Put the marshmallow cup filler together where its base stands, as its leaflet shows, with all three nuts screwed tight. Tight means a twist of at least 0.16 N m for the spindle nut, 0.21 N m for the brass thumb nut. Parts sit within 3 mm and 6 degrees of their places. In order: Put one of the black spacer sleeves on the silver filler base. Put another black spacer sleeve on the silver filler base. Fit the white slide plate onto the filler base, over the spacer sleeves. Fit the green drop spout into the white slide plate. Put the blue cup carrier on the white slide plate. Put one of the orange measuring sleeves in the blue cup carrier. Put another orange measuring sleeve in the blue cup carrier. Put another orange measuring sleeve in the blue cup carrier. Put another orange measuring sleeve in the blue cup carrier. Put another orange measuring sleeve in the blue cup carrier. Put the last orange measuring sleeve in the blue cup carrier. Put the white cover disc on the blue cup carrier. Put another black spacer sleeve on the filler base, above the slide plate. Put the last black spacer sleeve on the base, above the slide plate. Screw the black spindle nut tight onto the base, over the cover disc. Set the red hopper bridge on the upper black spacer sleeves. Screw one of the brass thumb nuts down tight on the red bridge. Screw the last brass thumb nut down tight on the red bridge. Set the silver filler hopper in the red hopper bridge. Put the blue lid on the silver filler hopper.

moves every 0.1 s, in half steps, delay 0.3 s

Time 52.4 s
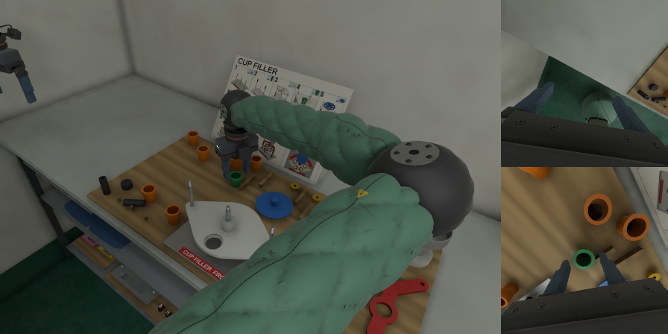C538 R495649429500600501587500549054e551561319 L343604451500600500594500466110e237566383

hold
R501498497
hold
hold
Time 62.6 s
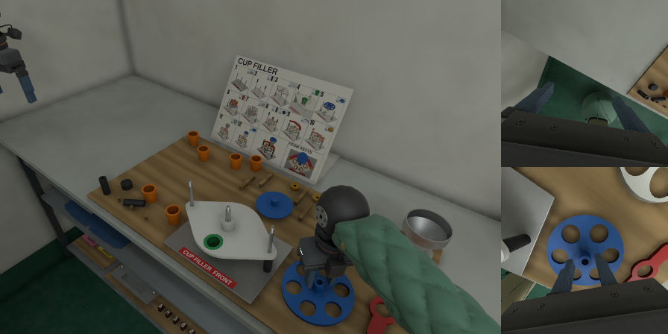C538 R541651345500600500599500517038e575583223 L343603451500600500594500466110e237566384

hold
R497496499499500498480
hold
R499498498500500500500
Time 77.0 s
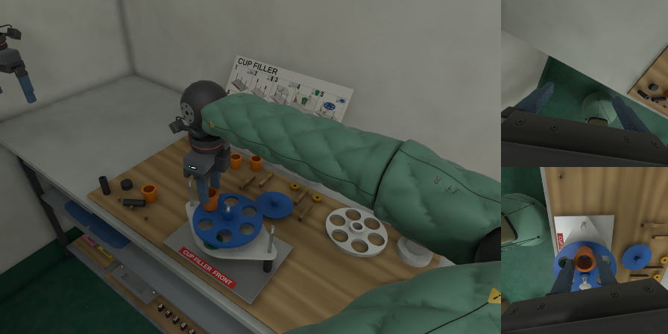C538 R482622379500600500540500592039e566555286 L343604451500600500594500466110e237565383

R501524497
R501530497500500500500
R501526497
R501514497
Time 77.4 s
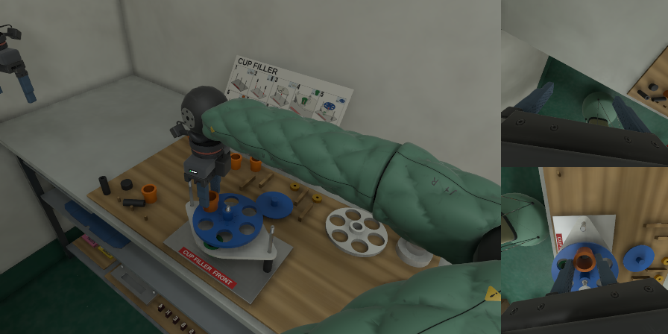C538 R482625380500600499540501592039e566556286 L343603451500600500594500466110e237565383

R501504497
hold
hold
R501498497500500500510
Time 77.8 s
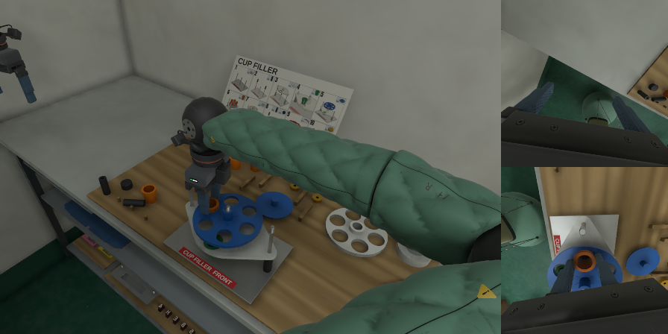C538 R482630380500600499540501592039e566558287 L343604451500600500594500466110e237565383

hold
hold
hold
hold
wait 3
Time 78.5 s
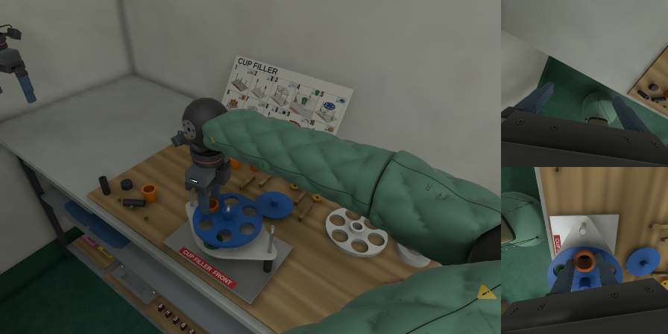C538 R482630379500600499540501592039e566558287 L343604451500600500594500466110e237565383

R501490497
R499478498
R490472506
R471476518
R447488534500504500500e464480572
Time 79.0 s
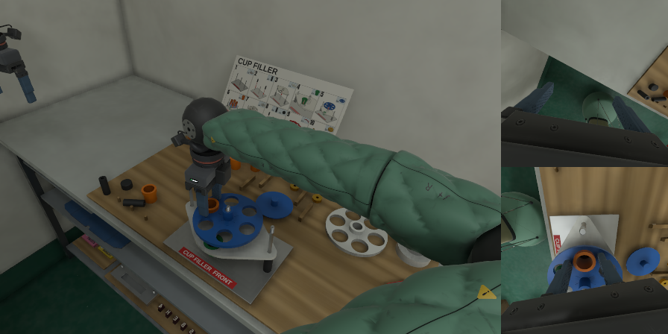C538 R482630379500600499540501592049e566558287 L343604451500600500594500466110e237565383

R422504553500508500500e451480599
R407518565502510499503e441488616
R403528564502512499500e435496618
R408532560503514501500e432504611
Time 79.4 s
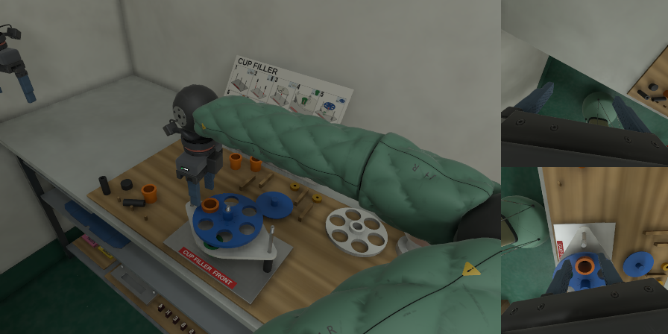C538 R477625383500600499540501591049e562554294 L343603451500600500594500466110e237565383

R408538560503514501500e429512608
R413544558503512501500e426522605
R424548552501508502500e436526588
R444544537501504502503
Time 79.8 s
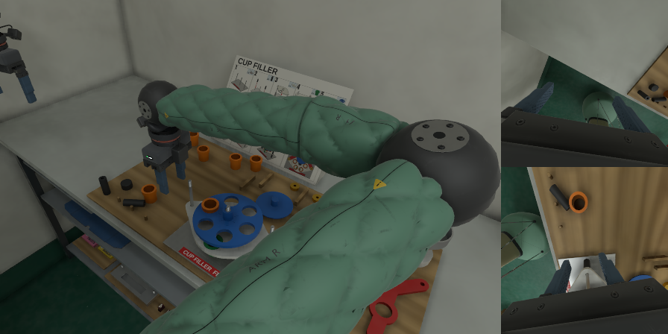C538 R455631398501600499549500587052e549551317 L343604451500600500594500466110e237565384

R468534521
R488520507
hold
R501500497
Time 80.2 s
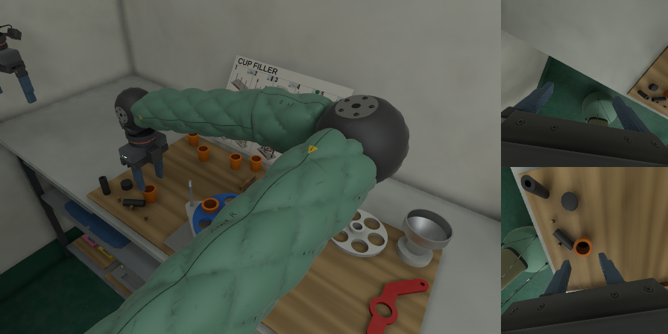C538 R439640409500600499555501584052e536555335 L343604451500600500594500466110e237565383

hold
hold
hold
hold
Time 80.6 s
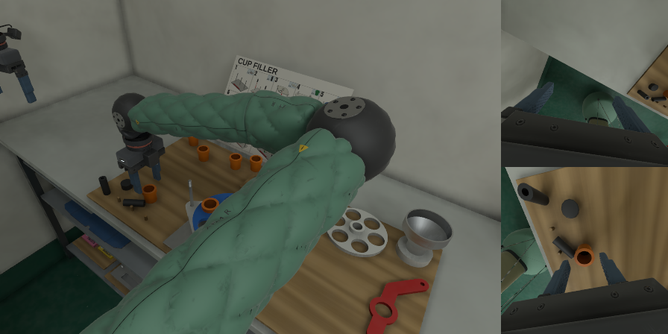C538 R436645411500600500555500584055e534556337 L343603451500600500594500466110e237565383

hold
hold
R500508496502502499500
R502520495
R502522495
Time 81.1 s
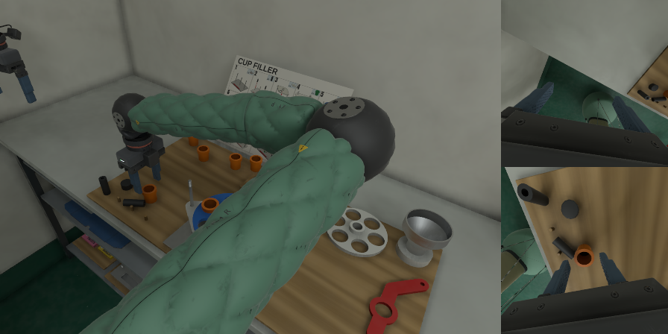C538 R436645411500600500555500584055e534556338 L343604451500600500594500466110e237565383

R503516497
R501508497
hold
hold
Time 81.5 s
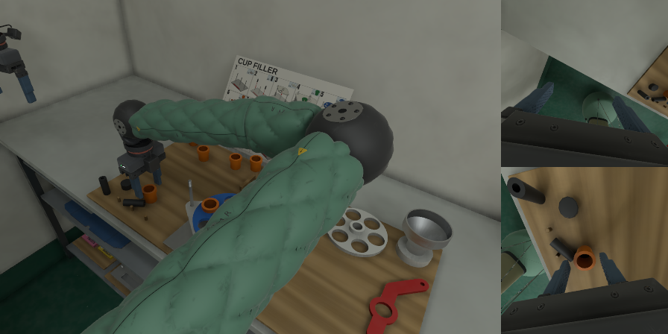C538 R436648411500600500555500583055e534558338 L343604451500600500594500466110e237565383

R501496497500500500479
hold
hold
hold
hold
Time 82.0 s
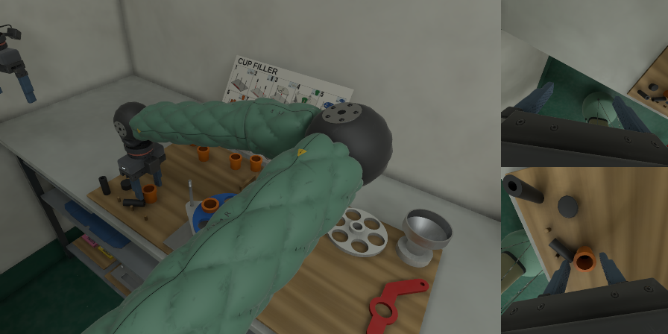C538 R436650411500600500555500583045e534559338 L343604451500600500594500466110e237565383

R501498497500500500494
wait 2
R501484497
R501466497
R504436494
R509408490500502500500e502460482
R519394482500504500500e508452471
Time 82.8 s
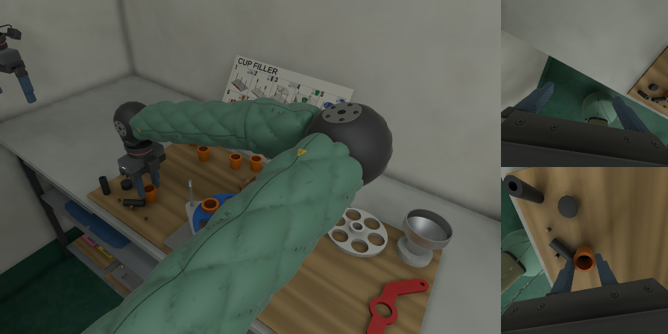C538 R436649411500600500555500583039e534558338 L343604451500600500594500466110e237565383

R528390472500506500500e519458460
R540398460500506500500e529466450
R551408450500506500500e536470438
R566426437498508501500e545480428
